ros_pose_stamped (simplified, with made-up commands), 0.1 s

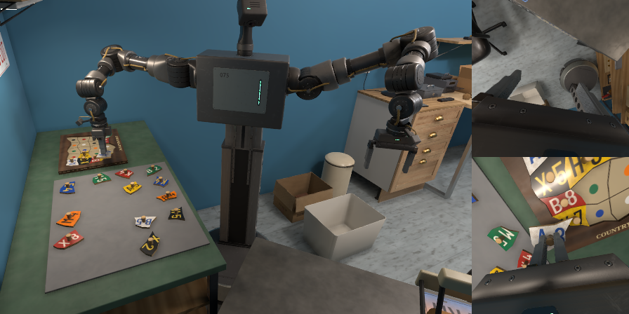R 160 -608 81, 0 0 -100, -94 -35 0, 15. L 359 522 256, 0 0 -100, 0 -100 0, 110. Base. Camera 1286 155 718, -88 -12 -46, -16 99 4
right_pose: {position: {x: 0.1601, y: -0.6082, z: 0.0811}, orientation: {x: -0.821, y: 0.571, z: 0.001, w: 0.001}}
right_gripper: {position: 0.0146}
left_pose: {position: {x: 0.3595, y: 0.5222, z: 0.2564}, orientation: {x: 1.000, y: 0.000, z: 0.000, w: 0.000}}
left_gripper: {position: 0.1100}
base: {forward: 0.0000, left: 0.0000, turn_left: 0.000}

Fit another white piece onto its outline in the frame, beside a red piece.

right_pose: {position: {x: 0.1001, y: -0.6460, z: 0.0810}, orientation: {x: -0.865, y: 0.503, z: -0.001, w: -0.003}}
right_gripper: {position: 0.0096}
left_pose: {position: {x: 0.3597, y: 0.5222, z: 0.2567}, orientation: {x: 1.000, y: 0.000, z: 0.000, w: 0.000}}
